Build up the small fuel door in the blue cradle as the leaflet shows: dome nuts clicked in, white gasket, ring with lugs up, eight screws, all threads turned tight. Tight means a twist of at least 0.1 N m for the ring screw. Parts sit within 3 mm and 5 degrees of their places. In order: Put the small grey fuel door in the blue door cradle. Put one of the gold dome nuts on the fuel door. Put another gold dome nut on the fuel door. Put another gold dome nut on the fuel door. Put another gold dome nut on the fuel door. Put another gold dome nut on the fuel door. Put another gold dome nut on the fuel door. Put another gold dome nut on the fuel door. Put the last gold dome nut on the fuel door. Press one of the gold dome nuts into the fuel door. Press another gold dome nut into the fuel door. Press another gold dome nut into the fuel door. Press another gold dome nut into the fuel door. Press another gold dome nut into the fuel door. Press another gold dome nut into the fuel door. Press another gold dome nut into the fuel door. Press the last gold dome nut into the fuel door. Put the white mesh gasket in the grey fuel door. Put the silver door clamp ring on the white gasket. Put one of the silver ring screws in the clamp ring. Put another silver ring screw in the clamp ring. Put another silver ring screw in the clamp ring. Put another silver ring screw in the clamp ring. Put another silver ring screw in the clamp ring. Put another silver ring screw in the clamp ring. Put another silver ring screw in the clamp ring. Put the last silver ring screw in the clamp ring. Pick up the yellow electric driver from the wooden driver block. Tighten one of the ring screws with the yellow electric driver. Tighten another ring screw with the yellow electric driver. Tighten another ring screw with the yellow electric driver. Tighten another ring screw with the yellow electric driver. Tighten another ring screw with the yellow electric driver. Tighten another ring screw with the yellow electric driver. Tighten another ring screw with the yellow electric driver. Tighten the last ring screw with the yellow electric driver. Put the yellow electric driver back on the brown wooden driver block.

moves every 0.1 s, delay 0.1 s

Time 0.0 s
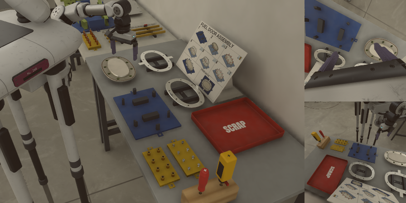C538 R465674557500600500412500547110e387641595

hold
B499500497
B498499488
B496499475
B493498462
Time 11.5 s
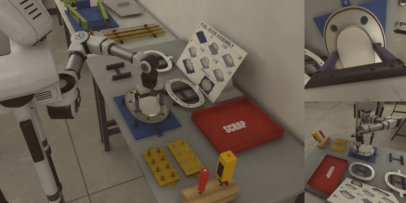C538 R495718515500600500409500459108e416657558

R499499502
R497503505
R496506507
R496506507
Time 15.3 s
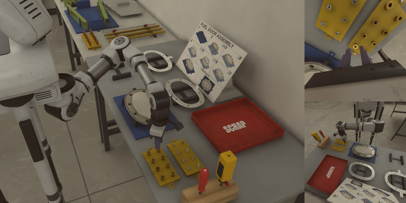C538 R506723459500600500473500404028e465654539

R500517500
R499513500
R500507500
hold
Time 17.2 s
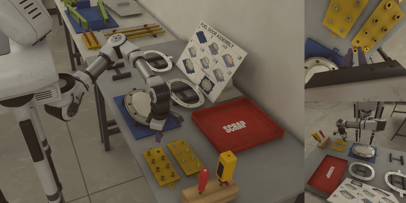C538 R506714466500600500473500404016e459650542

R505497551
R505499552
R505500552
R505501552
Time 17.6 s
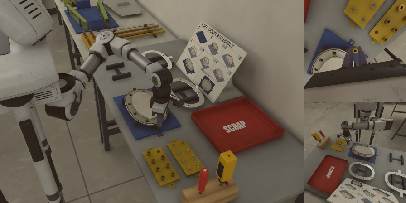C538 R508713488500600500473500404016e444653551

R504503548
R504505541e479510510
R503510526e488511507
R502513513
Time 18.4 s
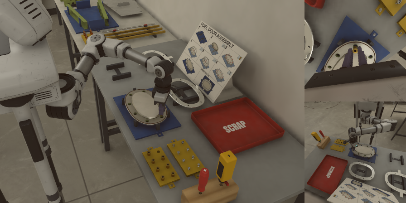C538 R509718506500600500473500404016e435659556

hold
R500502500
R500504500
R500505499
R500506499
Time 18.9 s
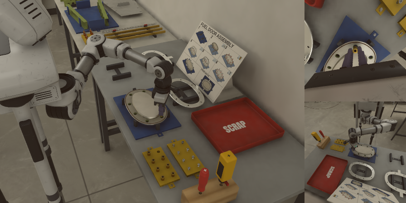C538 R509719506500600500473500404016e435659556

R500506500
R500506500
R500505500
R500505500
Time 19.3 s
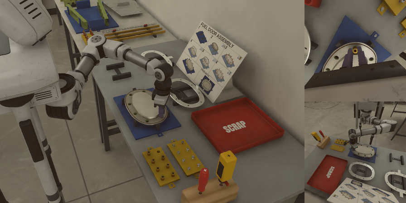C538 R509722506500600500473500404016e435661556

R500505500
R500505500500500500510
R500503500
hold
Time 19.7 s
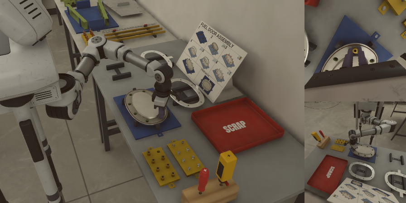C538 R509724506500600500473500404018e435661556

hold
hold
hold
R500492499
R499485496
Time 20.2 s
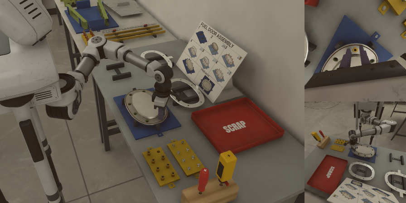C538 R509723506500600500473500404026e435661556

R494485482500500500503
R490490466
R488495456
R487498454
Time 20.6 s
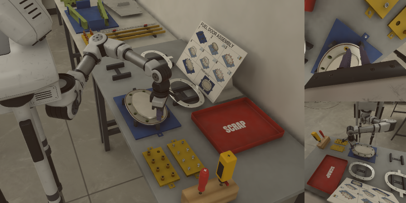C538 R506718493500600500473500404029e440657553

R486500453
R487500452
R487500452
R487501453
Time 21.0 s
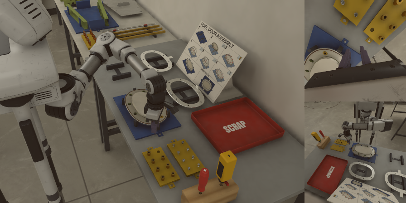C538 R501718473500600501473500404029e451653547

R487502455
R488504459e529498480
R492508472
R496511485
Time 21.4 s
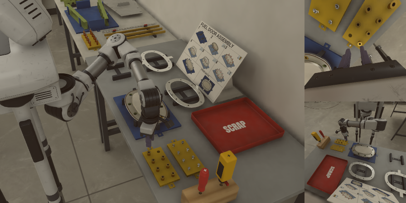C538 R496720456500600501473500404029e463651539

R498508495
hold
hold
R501500500
R501502500
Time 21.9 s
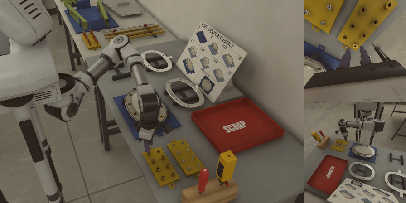C538 R495722455500600500473500404029e464652538

R500509500
R500516500
R500517500
R500514500
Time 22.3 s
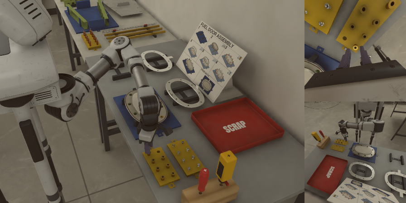C538 R496726455499600500473500404029e466654538

R500507500
R500502500500500499500
R500500500
R500500500500500500471
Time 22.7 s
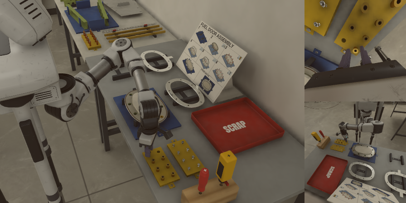C538 R496729455500600500473500404029e466655538

hold
hold
hold
hold
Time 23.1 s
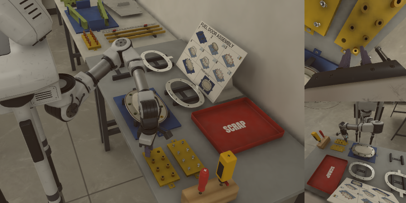C538 R496729455500600500473500404017e466655538

hold
hold
hold
R500490500
R500478501
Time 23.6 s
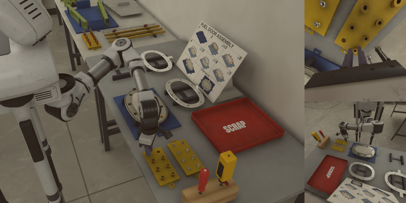C538 R496728455500600500473500404016e466655538

R498466507
R495461516
R492472531
R488488545
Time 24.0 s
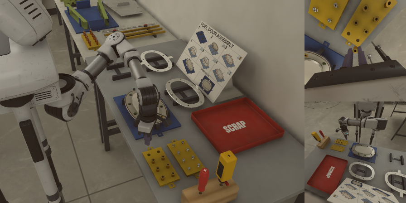C538 R494714462500600500473500404016e456649543

R486498553
R486500553e446515528
R486500553e446517523
R486500553
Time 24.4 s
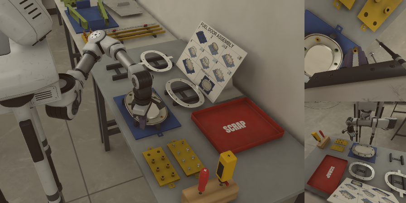C538 R488713484500600500473500404016e432655555

R486501553
R487500553
R487500553
R486500553
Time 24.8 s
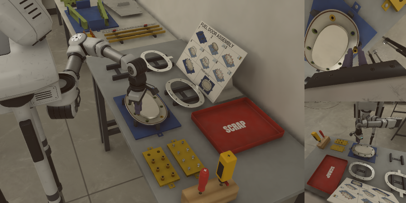C538 R481713507500600500473500404016e409661559

R486500552
R486500552
R486500553
R486500552
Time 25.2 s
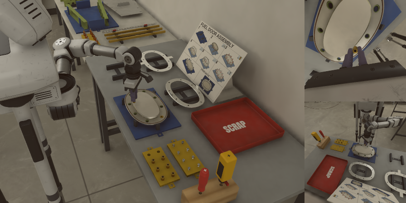C538 R475713529500600500473500404016e391666558

R488502548
R489505542
R493510528
R497514514
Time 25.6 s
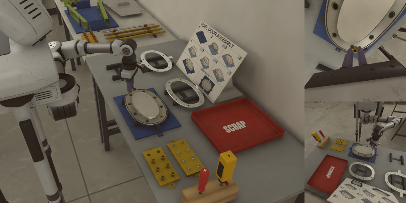C538 R470715547500600500473500404016e382670556

R499510504
hold
hold
hold
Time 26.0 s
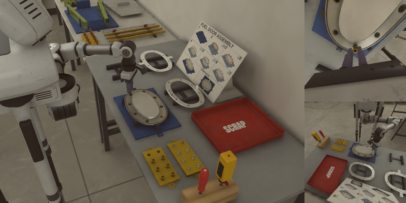C538 R470718548500600500473500404016e381671556

R501500500
R501502500
R502504500
R502505499
R501505499
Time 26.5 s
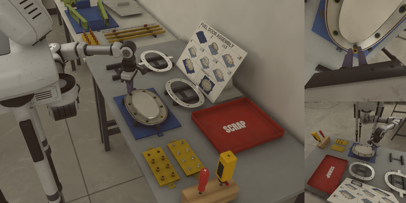C538 R471719548500600500473500404016e382672556

R500506500
R500506501
R500506500
R500505500
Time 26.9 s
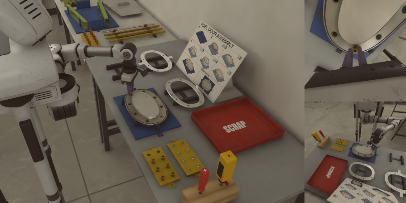C538 R471722548500600500473500404016e382673556

R500505500
R500505500500499500510
hold
R500501500500500500500
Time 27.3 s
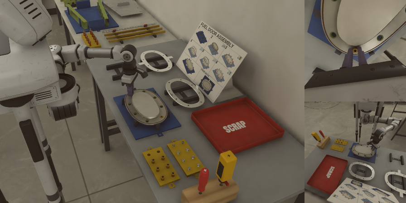C538 R471724548500600500473500404016e382674556

hold
hold
hold
hold
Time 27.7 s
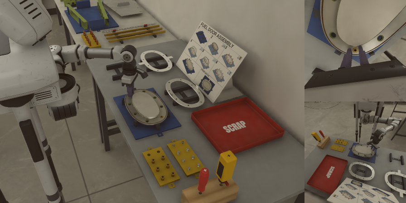C538 R471724548500600500473500404026e382674556

hold
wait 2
R500491499
R502482494500499500503
R509483478500496500500e513493504
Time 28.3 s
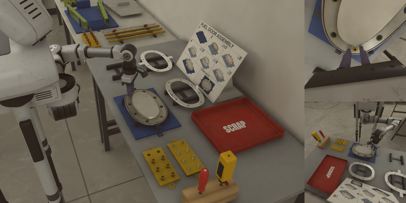C538 R471720547500600500474500403026e382672556

R516491461500492500500e525492506
R519497452500490500500e531491507
R519500450500490500500
R520500449500490500500
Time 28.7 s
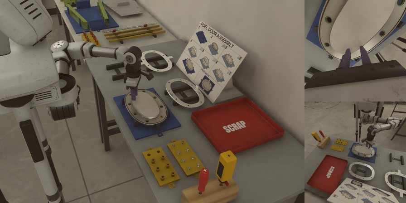C538 R479718528500600500487501401029e395668559

R520501449499490500500
R520500449499490500500
R519500450500489500500
R520500449500489499500
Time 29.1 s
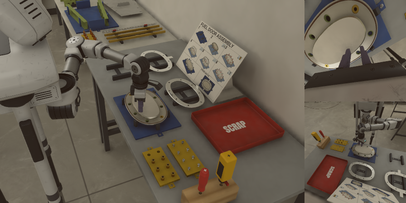C538 R487718507500600501502501400029e415662560

R520500449499490499500
R520500450499490500500
R519500450499490500500e554490482
R519500449500490500500e554492479
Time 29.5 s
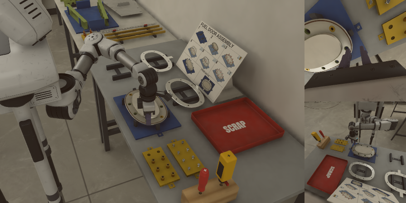C538 R496718485500600500517500401029e439657554

R520499450500490499500
R520500450499489499500
R519500450499489500500
R519501451500490500500
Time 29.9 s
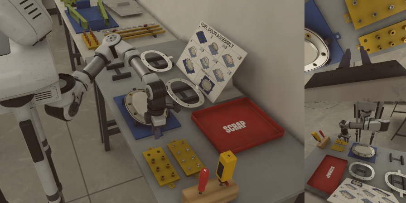C538 R504718464500600500532500405029e460653541

R518503455500491500500
R512508468499493500500
R507512483
R503509494
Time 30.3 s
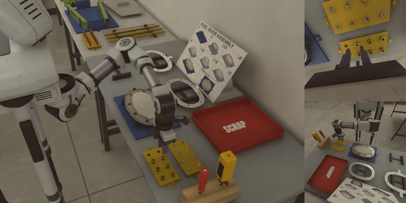C538 R510721450499600500542500409029e473652530

R501503498500500499500
hold
hold
R499509501
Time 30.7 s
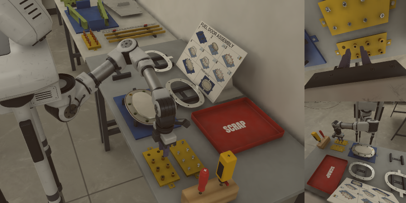C538 R510722449500600500542500409029e473652530

R499518501
R500519500
R500514500
hold
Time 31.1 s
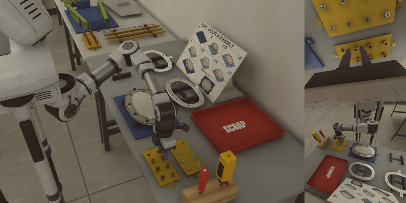C538 R510729449500600500542500409029e474655530

R500502500
hold
R500500500500500500471
hold
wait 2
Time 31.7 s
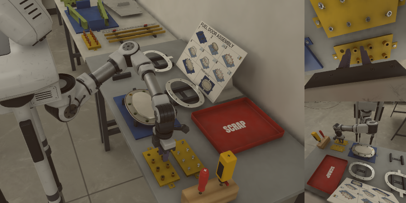C538 R510729449500600500542500409022e474655530

hold
hold
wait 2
R500491500e499500501
R500480500
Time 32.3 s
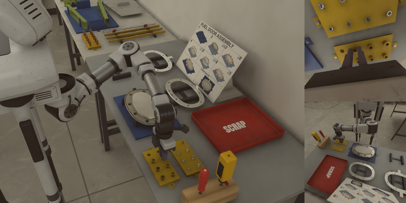C538 R510729449500600500542500409016e474655530

R498468504
R495461510
R488470525
R481485538
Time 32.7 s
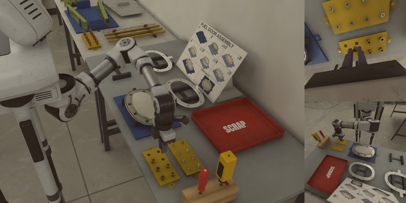C538 R509715452501600500542500409016e467649534

R478496546
R478499547
R478501546
R477501546e451511527
